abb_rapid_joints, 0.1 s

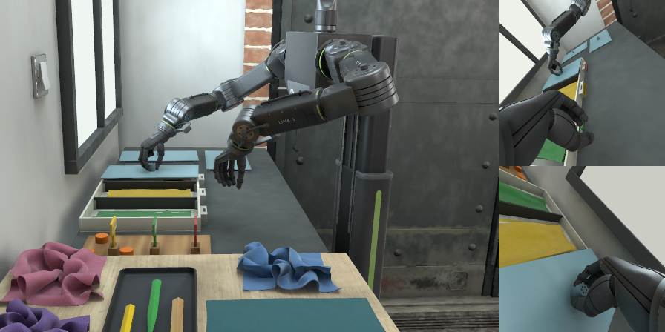R joints 44 43 -63 100 33 -58 44, 553 -153 63, 2 2 -100, 97 24 3, 13, tips 12 27 104, 21 52 105, 4 52 105, -9 36 47, -18 35 43. L joints 68 79 -92 120 103 -43 -42, 376 234 112, -8 -3 -100, -32 95 0, 18, tips 13 -24 104, 17 -55 105, 4 -55 105, -11 -55 102, -23 -56 92. Torso joints 762. Base. Camera 705 1534 501, -26 -93 -25, -96 26 3
T_ROB_R: MoveAbsJ [44.2,42.7,-62.7,100.4,32.6,-58.4,43.6], vmax, fine, tool0;
T_ROB_R: g_MoveTo 13.2;
T_ROB_R: Set_thumb [12.5,26.6,103.7];
T_ROB_R: Set_index [20.8,52.5,105.0];
T_ROB_R: Set_middle [4.0,52.5,105.3];
T_ROB_R: Set_ring [-8.8,36.0,47.1];
T_ROB_R: Set_little [-18.2,35.0,42.7];
T_ROB_L: MoveAbsJ [67.9,78.5,-92.4,120.0,102.7,-42.8,-41.8], vmax, fine, tool0;
T_ROB_L: g_MoveTo 18.4;
T_ROB_L: Set_thumb [12.6,-23.8,104.4];
T_ROB_L: Set_index [17.3,-54.6,105.3];
T_ROB_L: Set_middle [3.5,-54.9,105.5];
T_ROB_L: Set_ring [-10.7,-54.8,102.2];
T_ROB_L: Set_little [-23.4,-56.2,91.6];
Set_torso [762.5];
Set_base [0.0,0.0,0.0];

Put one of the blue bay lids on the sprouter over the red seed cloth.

T_ROB_R: MoveAbsJ [44.0,42.6,-62.8,100.1,32.4,-58.1,43.6], vmax, fine, tool0;
T_ROB_R: g_MoveTo 0.0;
T_ROB_R: Set_thumb [13.4,43.1,97.7];
T_ROB_R: Set_index [19.4,45.6,102.9];
T_ROB_R: Set_middle [4.2,42.2,100.9];
T_ROB_R: Set_ring [-8.6,35.8,47.0];
T_ROB_R: Set_little [-17.9,35.0,42.6];
T_ROB_L: g_MoveTo 18.2;
T_ROB_L: Set_thumb [12.6,-23.9,104.4];
T_ROB_L: Set_index [17.1,-55.2,105.2];
T_ROB_L: Set_middle [3.5,-55.0,105.8];
T_ROB_L: Set_ring [-10.6,-54.2,102.0];
T_ROB_L: Set_little [-23.3,-55.9,91.5];
Set_base [0.0,-0.1,0.0];
